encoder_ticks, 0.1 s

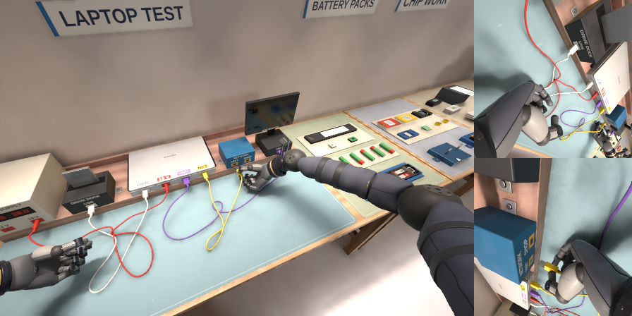R joints 68 29 -90 73 -64 39 -68, 606 19 867, 7 99 -8, 11 -9 -99, 2, tips 18 34 107, 18 57 108, 6 45 64, -10 43 56, -22 41 51. L joints -37 24 53 131 84 -83 100, 317 364 932, 56 -81 -18, -23 -36 90, 11, tips 18 -29 106, 17 -65 107, 6 -44 74, -10 -40 66, -21 -39 59. Torso joints 687. Base. Camera 132 3 1403, 72 2 -69, 3 -100 0
2817,2373,1028,2874,1318,2496,1269,2,18,34,107,18,57,108,6,45,64,-10,43,56,-22,41,51,1622,2320,2650,3543,3002,1104,3181,11,18,-29,106,17,-65,107,6,-44,74,-10,-40,66,-21,-39,59,687,0,0,2048

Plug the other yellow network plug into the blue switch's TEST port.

2816,2361,1036,2855,1320,2501,1251,0,19,38,105,19,52,105,6,45,64,-10,43,56,-21,41,51,1622,2321,2650,3543,3002,1104,3181,11,18,-28,106,17,-65,107,6,-44,74,-10,-40,66,-21,-39,59,687,0,0,2048
